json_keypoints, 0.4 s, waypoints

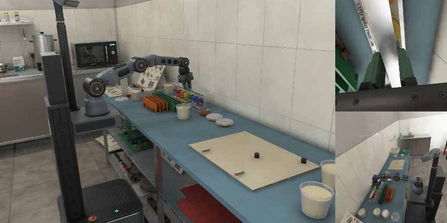R 729 48 929, 19 1 -98, 98 2 19, 24. Base. Camera -270 -1740 1390, 40 87 -30, 90 -43 -4
{"arm": {"points": [706.7, 46.8, 1046.8, 707.5, 47.2, 924.9, 750.4, 47.9, 933.0]}, "base": [0.0, 0.0, 0.000]}

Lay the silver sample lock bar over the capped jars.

{"arm": {"points": [711.8, 44.0, 1037.0, 724.2, 44.4, 917.2, 744.1, 44.7, 920.9]}, "base": [0.1, 0.0, 0.000]}
